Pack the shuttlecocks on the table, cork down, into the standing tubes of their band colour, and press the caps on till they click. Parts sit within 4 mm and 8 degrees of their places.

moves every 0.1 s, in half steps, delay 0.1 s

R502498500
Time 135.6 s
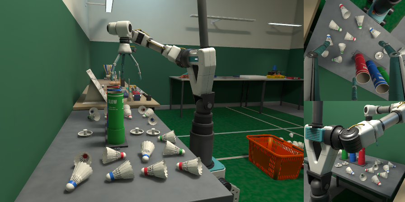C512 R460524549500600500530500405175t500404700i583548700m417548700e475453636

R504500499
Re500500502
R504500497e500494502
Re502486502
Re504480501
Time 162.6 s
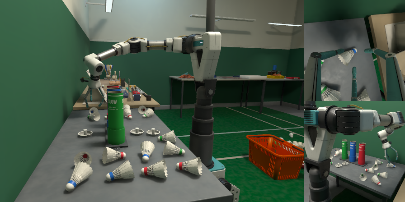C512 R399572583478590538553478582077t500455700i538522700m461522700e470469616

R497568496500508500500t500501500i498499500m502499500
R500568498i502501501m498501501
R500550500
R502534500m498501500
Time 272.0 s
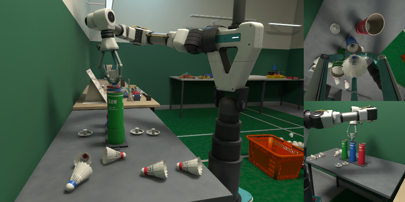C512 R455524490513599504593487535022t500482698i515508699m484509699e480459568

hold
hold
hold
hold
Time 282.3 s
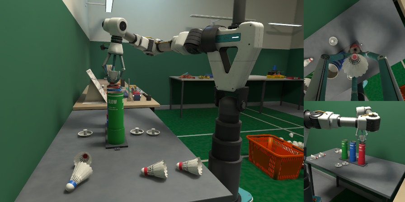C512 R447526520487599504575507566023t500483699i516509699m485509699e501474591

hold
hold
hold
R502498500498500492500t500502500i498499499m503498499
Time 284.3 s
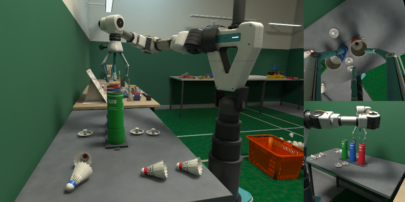C512 R453524512497600502571500570077t500455699i539522699m461522699e497471588

R597512378510472508500
R599524377510472508500
R599532379509472506500e431444404
R599538379509472506500e429436384
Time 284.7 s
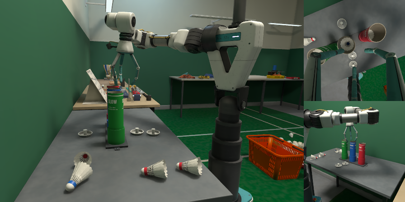C512 R467526494492599508560499580077t500455699i539522699m461522699e487463577

R598540382510474508500e429436366
R598542383510474508500e432446349
R598546383510474508500e438454329
R598548382509472506500
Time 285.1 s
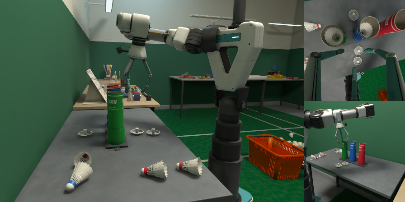C512 R481532476486598512548496588077t500455699i539522699m461522699e474453556

R596550382509472506500
R596550382508472509500
R598550383508472509500
R598552383508472509500e508502292
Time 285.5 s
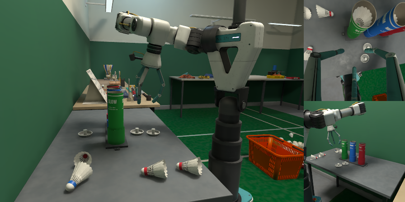C512 R494540457480597515535492593077t500455699i539522699m461522699e466448524

R596552384510472508500
R597554386510472508500
R597556386510472508500
R597558386508472509500
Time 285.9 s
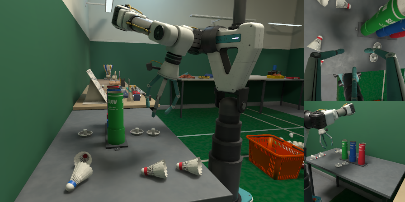C512 R508548439473595518521488597077t500455699i539522699m461522699e469449491

R595560386508472509500
R593562389508472507500
R592564391510472508500
R587566396508474507500
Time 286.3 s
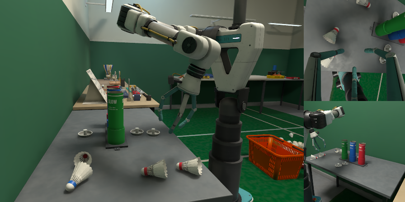C512 R521557422466592518507483598077t500455699i539522699m461522699e480455462

R580568406508476507500
R566568423505480505500
R549564443503484505500e569544437
R530548465e545528462
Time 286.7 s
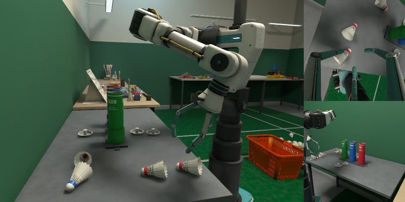C512 R532568407461590518496478598077t500455699i539522699m461522699e494464444

R517526484500494502500e521514483
R507510494e509506494
hold
hold
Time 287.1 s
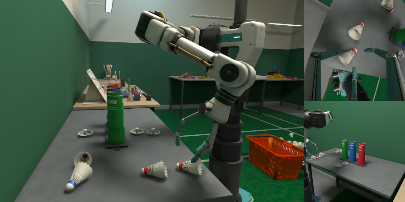C512 R535573404459590518493478597077t500455699i539522699m461522699e500468439

hold
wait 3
R500500502
hold
hold
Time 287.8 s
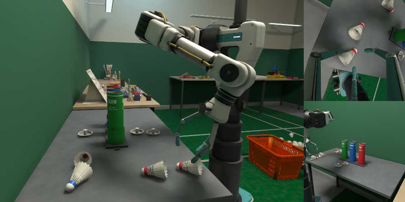C512 R535573404459590517493478597077t500455699i539522699m461522699e500468439

R502528500500502500500t500501500i498499500m502499500
R502554500500504500500t500506500i493496500m507496500
R502572500t500502500i498499500m502499500
R500568498500504500500t500503500i496498500m504498500
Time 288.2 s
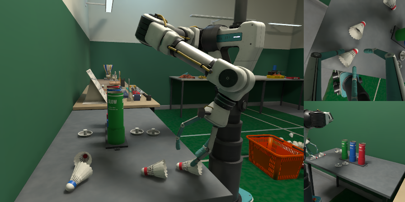C512 R535577404460590518494478597069t500458699i535520699m465520699e500470438

R500552500t500499500i501501500m498501500
R502534500i501501500
R502520500
hold
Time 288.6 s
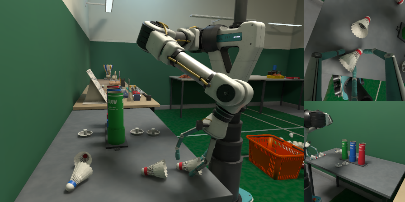C512 R534586404460590519495478597070t500458699i536521699m464521699e501476438

hold
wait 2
Rt500502500i498499500m502499500
Rt500508500i493496500m507496500
Rt500512500i490494500m510494500
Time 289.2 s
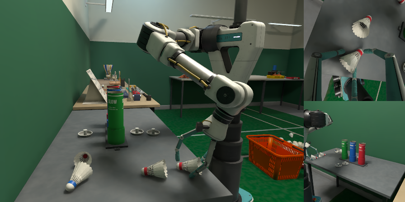C512 R534587404460590518495478597070t500459699i536521699m464521699e502477437

Rt500512500i490494500m510494500
Rt500511500i490494500m510494500
Rt500511500i495497500m510494500
Rt500511500i501501500m510494500
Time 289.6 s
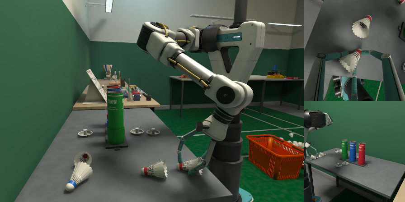C512 R534587404460590518495478597044t500473699i526515700m475514699e502477437

Rt500500499i497498499m501499499
Rt500500499i490494497m503499498
Rt500499499i491495498m501499498
R502496502t500505499i492495499m505497499
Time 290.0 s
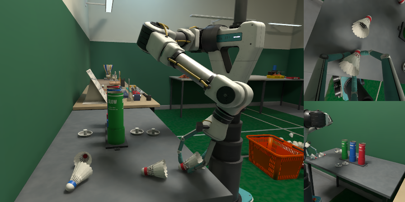C512 R534587404460590518495478597034t500478699i523513699m481511699e502477437

R500482502i496498500
R499464506
R489436517498500498500t500503500i496497500m503498500
R479414529497500496500t500502500i498498500m501500500
